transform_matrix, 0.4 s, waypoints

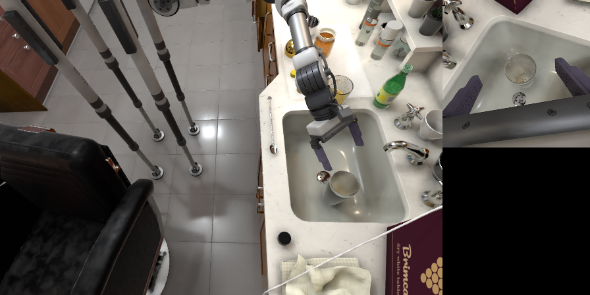R 692 -593 953, 37 -64 -67, -87 -50 0, 110. Camera 390 -857 1565, -4 48 -88, 99 -10 -9
matrix: 0.332 -0.869 0.368 0.692 -0.587 -0.495 -0.641 -0.593 0.739 -0.003 -0.674 0.953; gripper: 0.110

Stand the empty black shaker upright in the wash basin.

matrix: 0.334 -0.867 0.370 0.692 -0.584 -0.498 -0.641 -0.591 0.740 -0.002 -0.672 0.958
